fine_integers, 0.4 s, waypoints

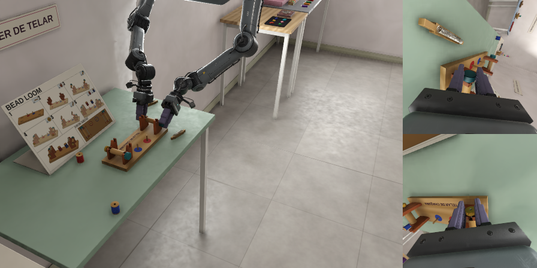R 602 -52 59, 32 1 -95, -95 -3 -32, 24. L 599 65 58, 87 2 -50, 50 1 87, 29. Base. Camera 1778 798 952, -75 -35 -57, -43 90 1
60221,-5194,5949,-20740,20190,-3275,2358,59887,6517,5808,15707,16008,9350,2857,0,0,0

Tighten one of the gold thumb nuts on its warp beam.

60137,-5223,5945,-21038,20453,-2858,1913,59840,6568,5810,15747,16001,9340,1935,-14,12,2
